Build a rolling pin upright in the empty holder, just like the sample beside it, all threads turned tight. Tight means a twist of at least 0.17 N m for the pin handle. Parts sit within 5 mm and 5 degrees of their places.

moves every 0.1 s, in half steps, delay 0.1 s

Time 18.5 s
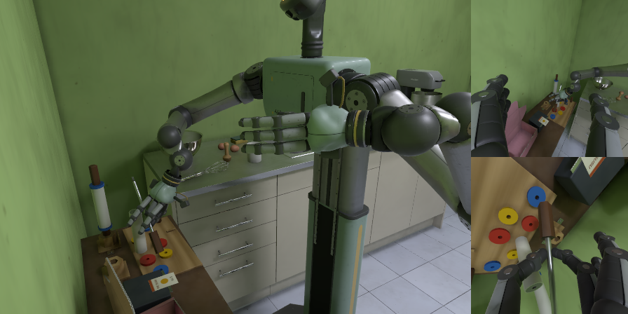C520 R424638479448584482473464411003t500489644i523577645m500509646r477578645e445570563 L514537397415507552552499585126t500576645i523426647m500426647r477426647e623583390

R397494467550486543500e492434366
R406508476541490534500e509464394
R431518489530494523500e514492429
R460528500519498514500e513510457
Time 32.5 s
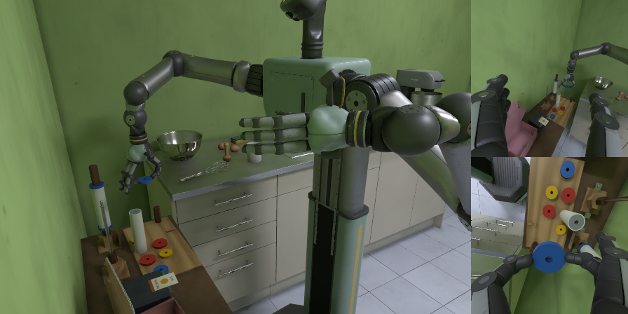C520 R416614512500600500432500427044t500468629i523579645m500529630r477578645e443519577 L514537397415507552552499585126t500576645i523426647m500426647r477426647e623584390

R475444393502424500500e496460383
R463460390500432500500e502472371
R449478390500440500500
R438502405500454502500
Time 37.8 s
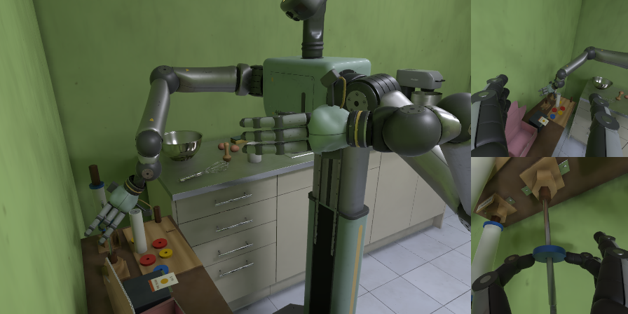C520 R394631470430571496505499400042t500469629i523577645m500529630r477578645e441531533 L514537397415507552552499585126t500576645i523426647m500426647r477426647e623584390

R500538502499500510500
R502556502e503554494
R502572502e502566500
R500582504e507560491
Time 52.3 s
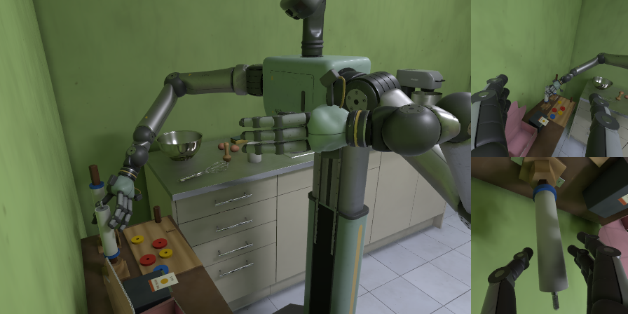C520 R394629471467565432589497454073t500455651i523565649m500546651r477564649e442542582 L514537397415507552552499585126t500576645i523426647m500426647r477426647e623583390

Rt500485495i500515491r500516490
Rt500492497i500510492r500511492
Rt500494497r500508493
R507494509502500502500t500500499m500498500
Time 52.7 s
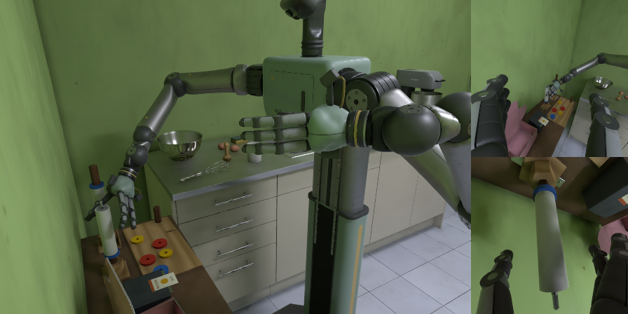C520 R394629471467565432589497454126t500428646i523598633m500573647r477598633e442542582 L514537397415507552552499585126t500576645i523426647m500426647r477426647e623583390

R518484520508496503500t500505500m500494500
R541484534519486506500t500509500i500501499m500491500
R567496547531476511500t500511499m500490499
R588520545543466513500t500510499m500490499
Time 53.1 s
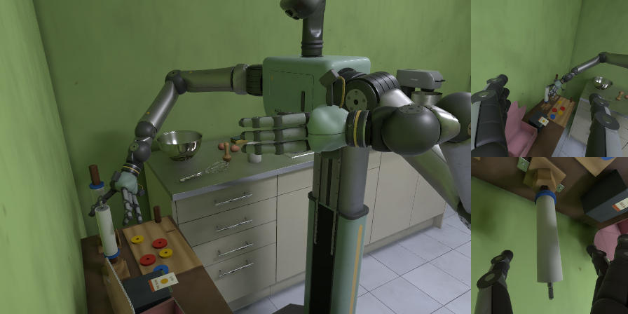C520 R398627475468569435591502458119t500431646i523602630m500567647r477599633e443538585 L514537397415507552552499585126t500576645i523426647m500426647r477426647e623583390

R593546532555454514500t500508499m500490499
R584566505559446510500t500506500m500490500e471486412
R570580481558442506500t500506500m500489500e465500372
R556588464554442502500t500506500m500488499e472522350 Le500500500
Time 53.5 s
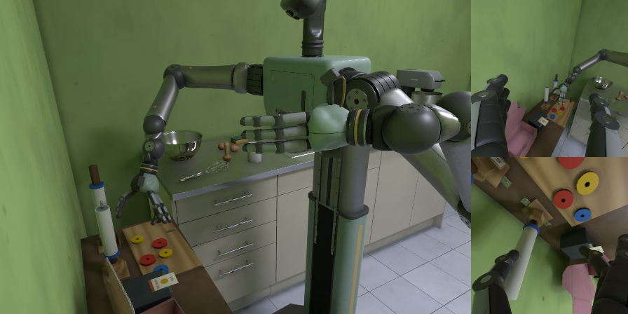C520 R417636482478587455598521494096t500441645i523602629m500555646r477598633e441534579 L514536398415507552552499585126t500576645i523426647m500426647r477426647e623583390

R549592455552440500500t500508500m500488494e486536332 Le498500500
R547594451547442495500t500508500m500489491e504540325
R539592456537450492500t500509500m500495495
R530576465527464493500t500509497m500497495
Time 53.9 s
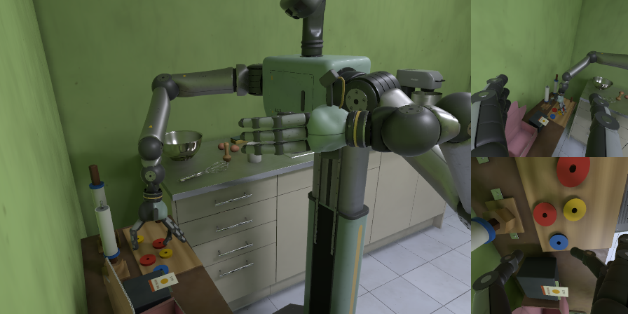C520 R428657474493599485589513544074t500448645i523602629m500539641r477598633e439540544 L514537397415507552552499585126t500576645i523426647m500426647r477426647e623583390

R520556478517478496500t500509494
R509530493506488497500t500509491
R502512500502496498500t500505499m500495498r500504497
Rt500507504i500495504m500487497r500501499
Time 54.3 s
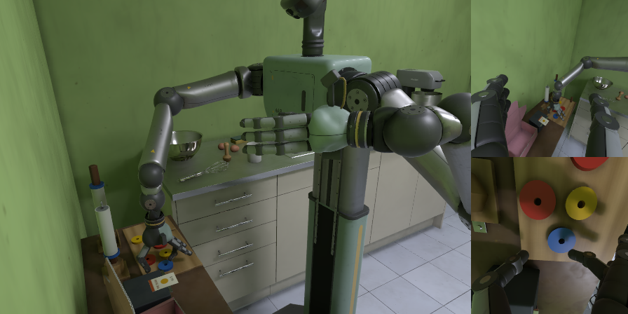C520 R433670468499600499579501562060t500459641i523602629m500536637r477598633e444548526 L514537397415507552552499585126t500576645i523426647m500426647r477426647e623583390

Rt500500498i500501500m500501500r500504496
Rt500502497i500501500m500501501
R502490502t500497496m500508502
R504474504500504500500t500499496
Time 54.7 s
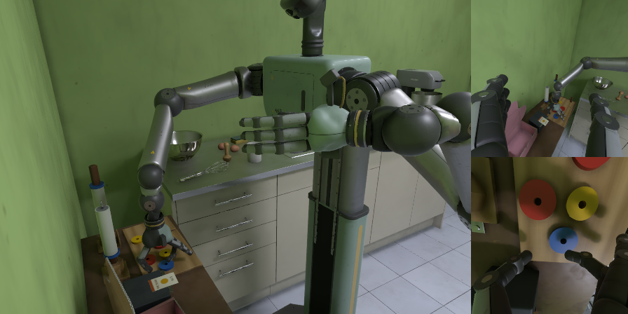C520 R433670468499600499579501561052t500463639i523602630m500532636r477601630e444549525 L514537397415507552552499585126t500576645i523426647m500426647r477426647e623583390

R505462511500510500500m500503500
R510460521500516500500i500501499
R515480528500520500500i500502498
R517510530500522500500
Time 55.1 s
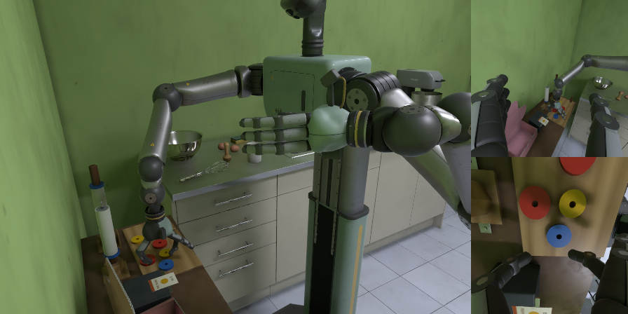C520 R434664470499600499583501556056t500462636i523601631m500536637r477603629e442544529 L514537397415507552552499585126t500576645i523426647m500426647r477426647e623583390

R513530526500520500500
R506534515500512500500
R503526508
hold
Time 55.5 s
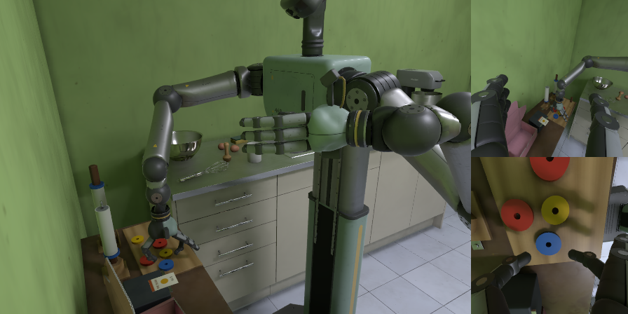C520 R437668474499600499590501544056t500462635i523601631m500536637r477603629e442548533 L514537397415507552552499585126t500576645i523426647m500426647r477426647e623583390

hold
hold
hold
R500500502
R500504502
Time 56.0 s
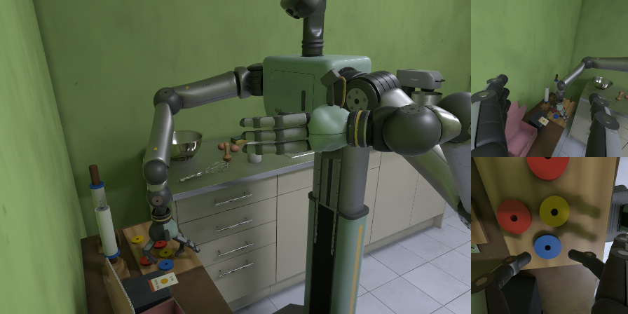C520 R437670475499600500590501544056t500462635i523601631m500536637r477603629e442549532 L514537397415507552552499585126t500576645i523426647m500426647r477426647e623583390

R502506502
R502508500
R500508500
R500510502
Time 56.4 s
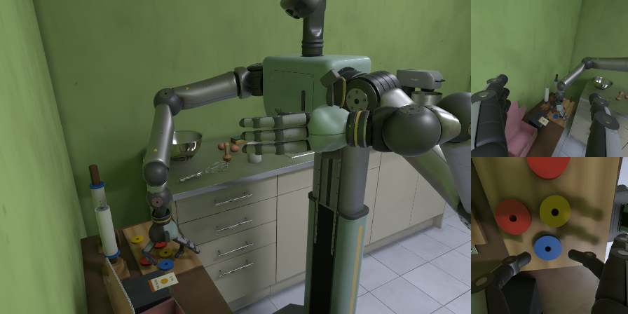C520 R437671474499600500590501544057t500462635i523601631m500536637r477603629e442550532 L514537397415507552552499585126t500576645i523426647m500426647r477426647e623583390

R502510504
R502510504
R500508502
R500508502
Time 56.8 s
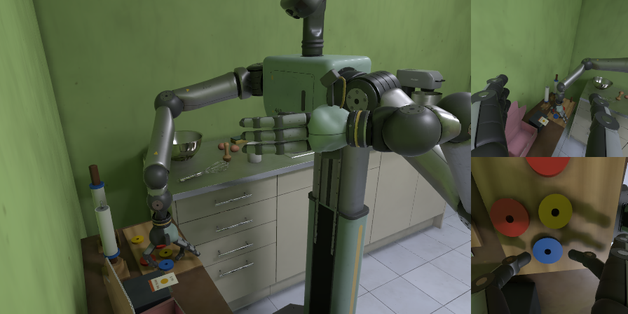C520 R437674474499600500590501544057t500462635i523601631m500536637r477603629e443552531 L514537397415507552552499585126t500576645i523426647m500426647r477426647e623583390

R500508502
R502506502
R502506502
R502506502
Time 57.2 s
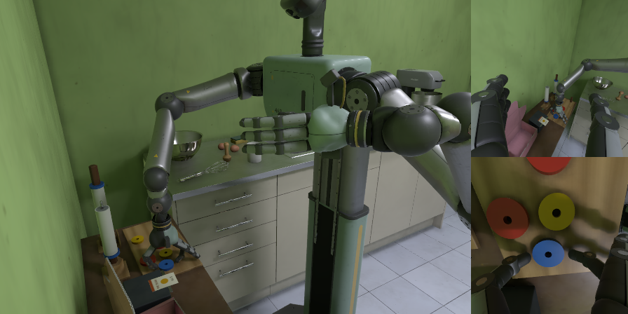C520 R437675474499600500590501544057t500462635i523601631m500536637r477603629e443553531 L514537397415507552552499585126t500576645i523426647m500426647r477426647e623583390

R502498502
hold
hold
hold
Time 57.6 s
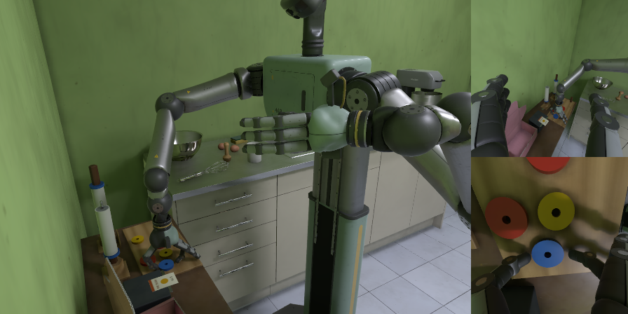C520 R437676474499600500590501544057t500462635i523601631m500537636r477603629e443553530 L514537397415507552552499585126t500576645i523426647m500426647r477426647e623583390

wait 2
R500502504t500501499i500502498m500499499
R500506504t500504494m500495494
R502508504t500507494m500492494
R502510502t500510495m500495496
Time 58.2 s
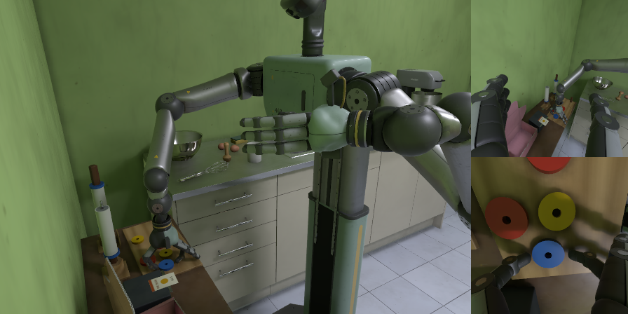C520 R437676474499600500590501544054t500463634i523600631m500535635r477603629e443554530 L514537397415507552552499585126t500576645i523426647m500426647r477426647e623583390

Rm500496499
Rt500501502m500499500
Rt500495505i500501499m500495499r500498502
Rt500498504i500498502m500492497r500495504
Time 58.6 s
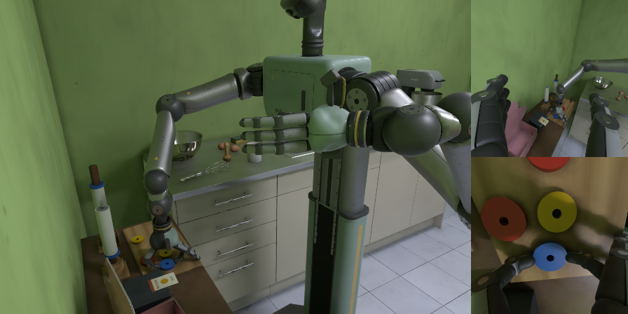C520 R437677474499600500590501544043t500470629i523601631m500531631r477603629e444554530 L514537397415507552552499585126t500576645i523426647m500426647r477426647e623583390

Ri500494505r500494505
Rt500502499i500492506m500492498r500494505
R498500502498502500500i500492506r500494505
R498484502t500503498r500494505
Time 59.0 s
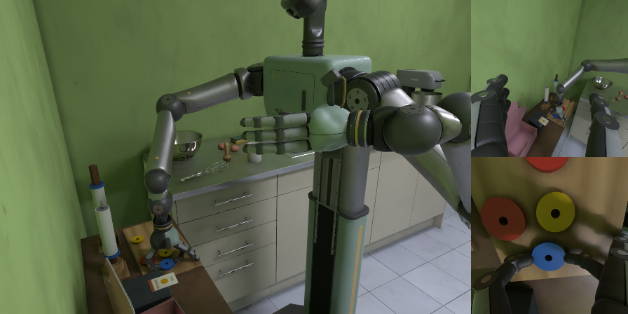C520 R437677475499600500590501544043t500467632i523598633m500528629r477598633e443554530 L514537397415507552552499585126t500576645i523426647m500426647r477426647e623583390

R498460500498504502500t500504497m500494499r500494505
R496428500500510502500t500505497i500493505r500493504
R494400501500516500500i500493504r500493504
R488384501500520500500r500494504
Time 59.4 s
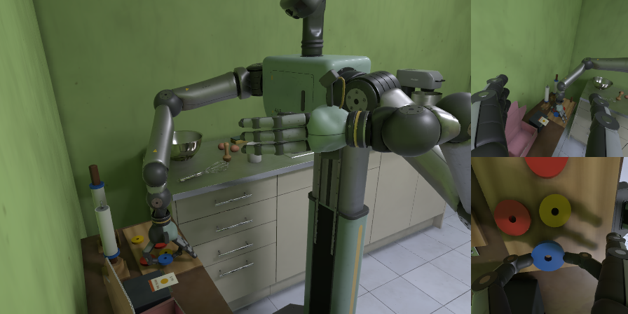C520 R436669474498600499591502540042t500467630i523591638m500527630r477592638e442549533 L514537397415507552552499585126t500576645i523426647m500426647r477426647e623583390

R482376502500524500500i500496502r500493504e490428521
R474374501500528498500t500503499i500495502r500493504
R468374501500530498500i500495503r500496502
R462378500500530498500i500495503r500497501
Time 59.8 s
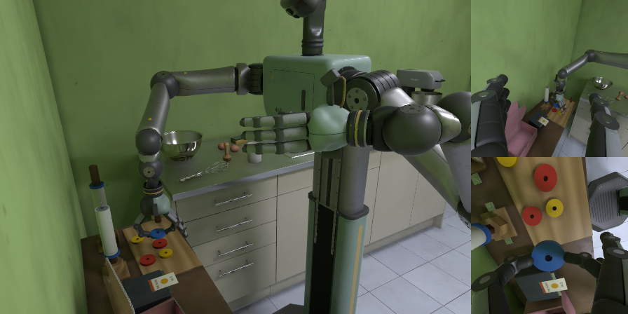C520 R432643474498600499597502524042t500468630i523584642m500528631r477583643e439534539 L514537397415507552552499585126t500576645i523426647m500426647r477426647e623583391

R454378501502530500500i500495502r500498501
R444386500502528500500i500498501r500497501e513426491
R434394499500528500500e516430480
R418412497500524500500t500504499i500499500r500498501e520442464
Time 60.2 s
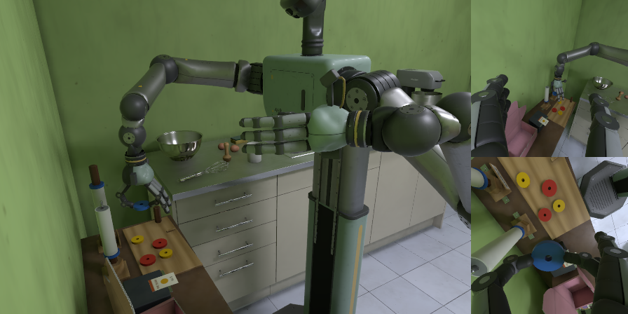C520 R422617473498600500600502501042t500467630i523578645m500527631r477580644e440520541 L514537397415507552552499585126t500576645i523426647m500426647r477426647e623583390

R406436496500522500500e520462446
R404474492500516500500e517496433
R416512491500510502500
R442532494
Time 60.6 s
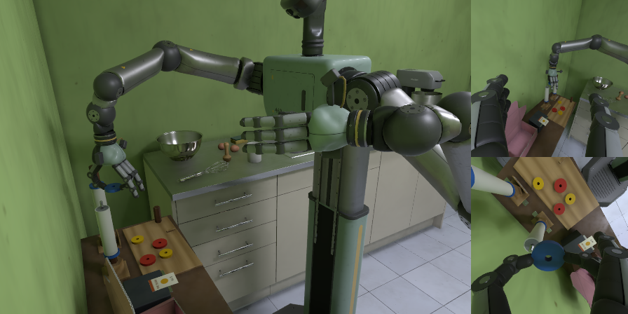C520 R403603471499600500599501485042t500467630i523577645m500528631r477578645e444512532 L514537397415507552552499585126t500576645i523426647m500426647r477426647e623583390

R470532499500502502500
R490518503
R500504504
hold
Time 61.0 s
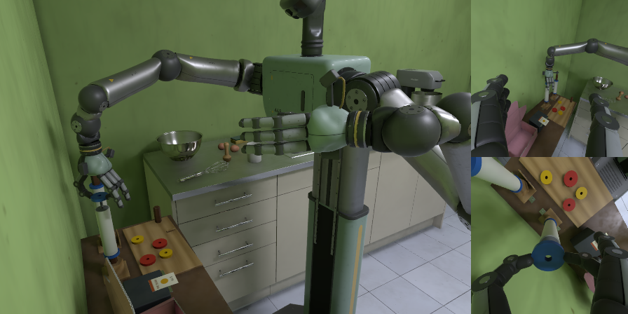C520 R394609470499600500598501482042t500467630i523577645m500527631r477578645e445518525 L514537397415507552552499585126t500576645i523426647m500426647r477426647e623583390

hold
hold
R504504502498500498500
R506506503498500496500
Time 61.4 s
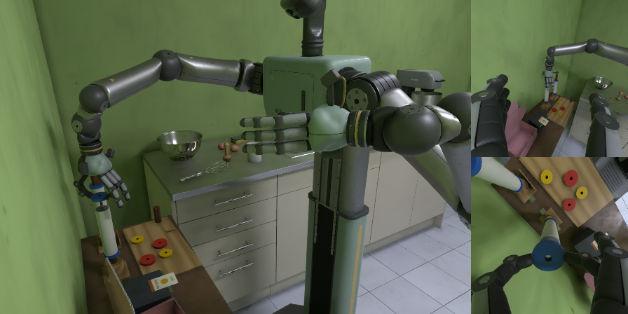C520 R395609470498600500598502482042t500467630i523577645m500527631r477578645e445518524 L514537397415507552552499585126t500576645i523426647m500426647r477426647e623583390

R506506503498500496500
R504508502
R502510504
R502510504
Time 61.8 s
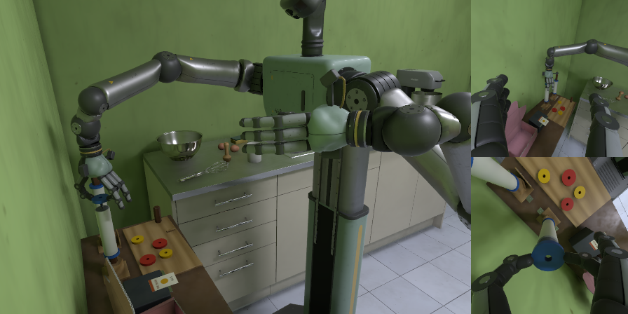C520 R395611470501600499598499482042t500467630i523577645m500527631r477578645e445519524 L514537397415507552552499585126t500576645i523426647m500426647r477426647e623583390

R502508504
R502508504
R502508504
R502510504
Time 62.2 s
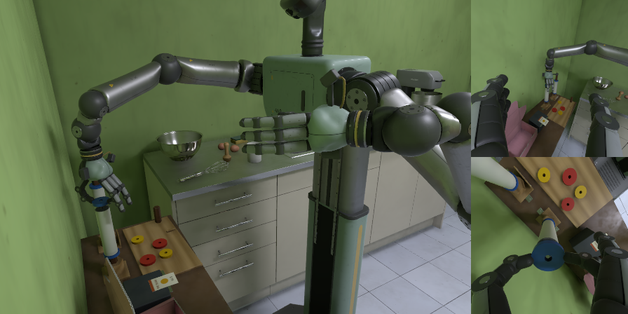C520 R395613470501600499598499483042t500467630i523577645m500527631r477578645e445521524 L514537397415507552552499585126t500576645i523426647m500426647r477426647e623583390

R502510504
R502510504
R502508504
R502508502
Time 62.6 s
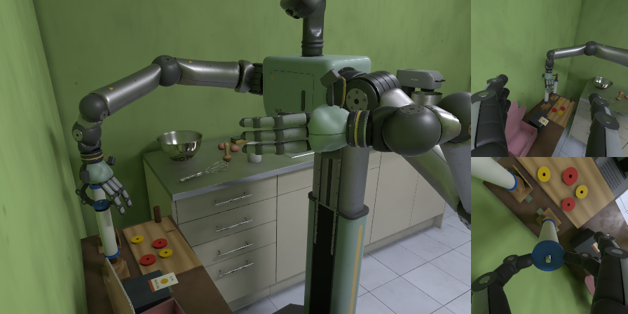C520 R395616470501600499598499482042t500467630i523577645m500527631r477578645e445522524 L514537397415507552552499585126t500576645i523426647m500426647r477426647e623583390

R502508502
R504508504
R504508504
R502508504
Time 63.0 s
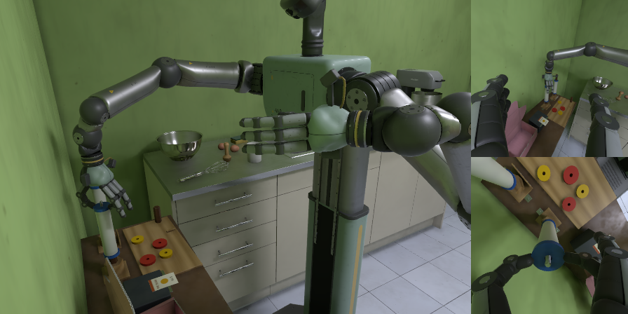C520 R395618470501600499598499483042t500467630i523577645m500527631r477578645e444523524 L514537397415507552552499585126t500576645i523426647m500426647r477426647e623583390

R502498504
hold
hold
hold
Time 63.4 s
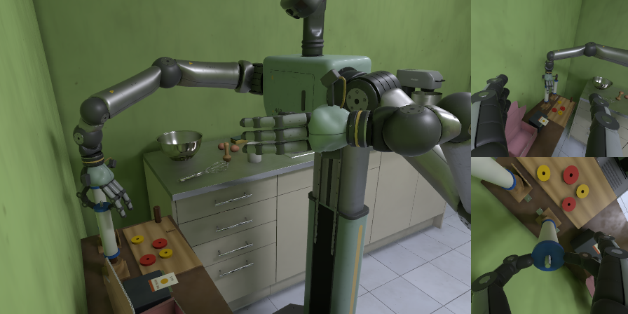C520 R395618470501600499598499483042t500467630i523577645m500527630r477578645e444524524 L514537397415507552552499585126t500576645i523426647m500426647r477426647e623583390

hold
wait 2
Rt500501502m500497502r500499500
Rt500491510i500499500m500510512r500498500
Rt500474516i500498501m500530517r500497501
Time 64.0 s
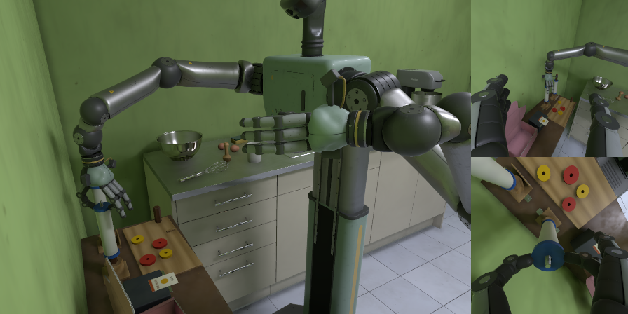C520 R395618470501600499598499482043t500467631i523577645m500528632r477577645e444524524 L514537397415507552552499585126t500576645i523426647m500426647r477426647e623583390

Rt500461513i500497501m500542513r500497501
Rt500466506m500531505
Rt500479501
Rt500491499m500507499
